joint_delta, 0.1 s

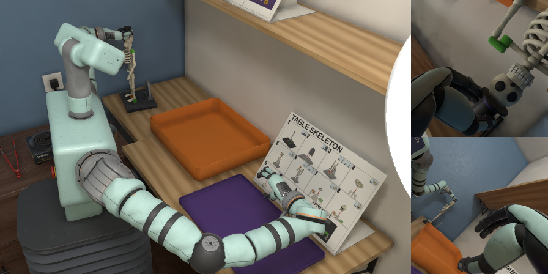R joints 50 66 -41 70 -48 102 57, 479 -265 242, -6 76 -64, -5 64 77, 45, tips 13 11 105, 17 68 105, 4 68 106. L joints 11 51 82 88 111 -99 -102, 303 737 369, 76 65 2, -65 76 3, 23, tips 11 -20 104, 18 -55 105, 4 -57 106. Torso joints 294. Base. Camera -21 -1072 1059, 30 76 -57, 94 -35 2

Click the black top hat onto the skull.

R501500500501500499502501t500500500i500501500 L497502499500500498503485t506468487i499521492m501513495 B500500500
